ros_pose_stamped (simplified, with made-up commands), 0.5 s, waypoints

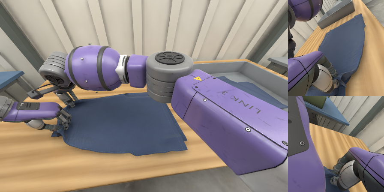R 547 267 827, 0 -1 -100, 66 75 0, 2, tips 17 38 124, 23 55 125, 5 56 124, -13 51 122. L 423 256 830, -1 0 -100, -45 89 0, 0, tips 12 -45 122, 18 -59 126, 3 -58 126, -13 -51 123. Base. Head -9 43. Camera 210 -13 1150, 72 -11 -68, -15 -99 0
right_pose: {position: {x: 0.5468, y: 0.2667, z: 0.8271}, orientation: {x: 0.353, y: 0.935, z: -0.002, w: 0.001}}
right_gripper: {position: 0.0022}
right_thumb: {thumb_x: 0.0167, thumb_y: 0.0385, thumb_z: 0.1236}
right_index: {index_x: 0.0226, index_y: 0.0551, index_z: 0.1250}
right_middle: {middle_x: 0.0048, middle_y: 0.0562, middle_z: 0.1243}
right_ring: {ring_x: -0.0127, ring_y: 0.0515, ring_z: 0.1221}
left_pose: {position: {x: 0.4233, y: 0.2558, z: 0.8303}, orientation: {x: 0.232, y: -0.973, z: 0.001, w: 0.003}}
left_gripper: {position: 0.0000}
left_thumb: {thumb_x: 0.0116, thumb_y: -0.0446, thumb_z: 0.1218}
left_index: {index_x: 0.0178, index_y: -0.0585, index_z: 0.1261}
left_middle: {middle_x: 0.0029, middle_y: -0.0578, middle_z: 0.1263}
left_ring: {ring_x: -0.0132, ring_y: -0.0510, ring_z: 0.1225}
base: {forward: 0.0000, left: 0.0000, turn_left: 0.000}
head: {pan: -0.151, tilt: 0.752}

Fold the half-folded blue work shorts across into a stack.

right_pose: {position: {x: 0.5471, y: 0.2666, z: 0.8265}, orientation: {x: 0.353, y: 0.935, z: -0.002, w: 0.002}}
right_gripper: {position: 0.0001}
right_thumb: {thumb_x: 0.0187, thumb_y: 0.0681, thumb_z: 0.1092}
right_index: {index_x: 0.0197, index_y: 0.0390, index_z: 0.1178}
right_middle: {middle_x: 0.0045, middle_y: 0.0488, middle_z: 0.1212}
right_ring: {ring_x: -0.0125, ring_y: 0.0512, ring_z: 0.1216}
left_pose: {position: {x: 0.4229, y: 0.2558, z: 0.8302}, orientation: {x: 0.233, y: -0.973, z: 0.000, w: 0.003}}
left_gripper: {position: 0.0136}
left_thumb: {thumb_x: 0.0159, thumb_y: -0.0305, thumb_z: 0.1249}
left_index: {index_x: 0.0214, index_y: -0.0604, index_z: 0.1251}
left_middle: {middle_x: 0.0038, middle_y: -0.0608, middle_z: 0.1252}
left_ring: {ring_x: -0.0122, ring_y: -0.0609, ring_z: 0.1218}
head: {pan: -0.154, tilt: 0.752}
